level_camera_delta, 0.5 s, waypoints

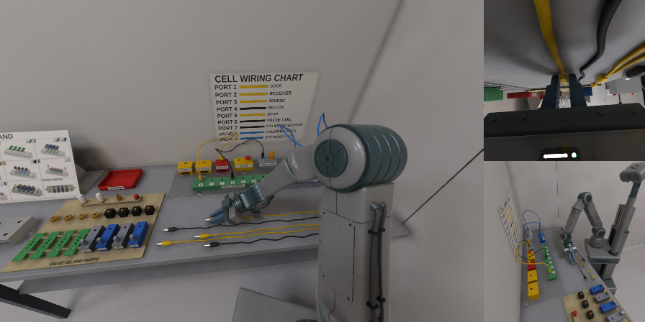R -111 563 367, -81 59 -7, 9 0 -100, 13. Base. Head 14 37. Camera 579, 0 61 79, 100 0 0

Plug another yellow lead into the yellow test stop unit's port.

R533396558540463466487 B500500500 E500500
